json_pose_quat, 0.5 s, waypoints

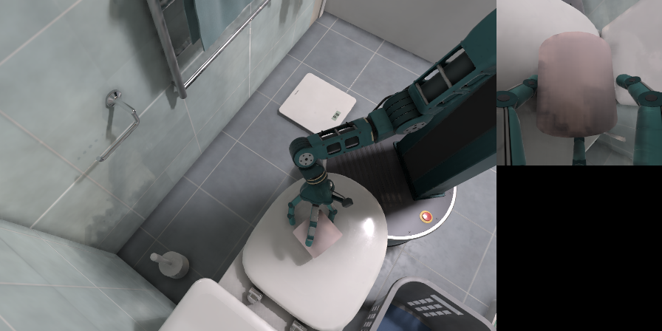R 424 205 46, 25 72 -65, 94 -1 35, 114, tips 0 -71 152, 63 36 153, -45 26 153. Camera 632 354 988, -6 -37 -93, -99 16 1
{"arm": {"position": [0.424, 0.205, 0.046], "rotation": [0.154, -0.594, -0.686, -0.390], "gripper": 0.114, "thumb": [0.000, -0.071, 0.152], "index": [0.063, 0.036, 0.153], "middle": [-0.045, 0.026, 0.153]}}

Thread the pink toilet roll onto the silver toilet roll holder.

{"arm": {"gripper": 0.135, "thumb": [0.000, -0.077, 0.152], "index": [0.065, 0.038, 0.153], "middle": [-0.064, 0.037, 0.153]}}
